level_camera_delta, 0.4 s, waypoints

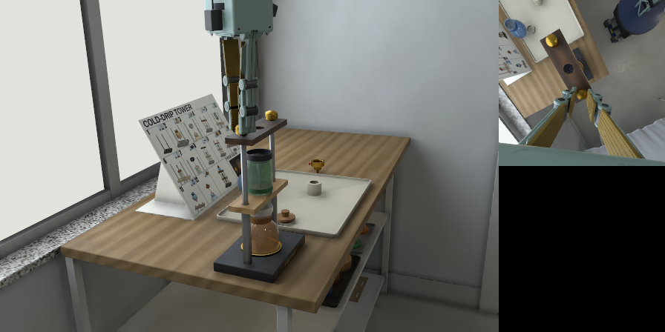R -21 211 952, 0 100 0, 49 0 -87, 27. Camera 546, -1 31 95, 100 3 0

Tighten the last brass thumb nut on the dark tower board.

R500500501500500500515
